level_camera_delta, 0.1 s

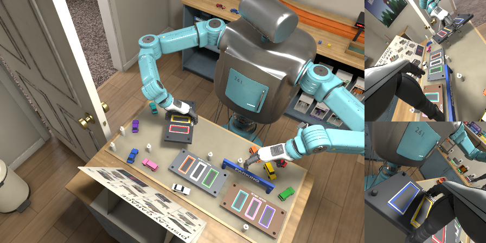R 13 947 705, 1 100 0, 99 -1 -11, 96, tips 16 -14 121, 21 112 121, 4 112 123. L 307 861 442, 0 100 0, 100 0 1, 96, tips 15 12 123, 21 -106 124, 4 -106 125. Base. Camera 1910, 2 81 59, 100 -2 0

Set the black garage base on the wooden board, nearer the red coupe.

R539498492500471500500t499520503i500483505m500490501 L500500500500500500500 B500500500
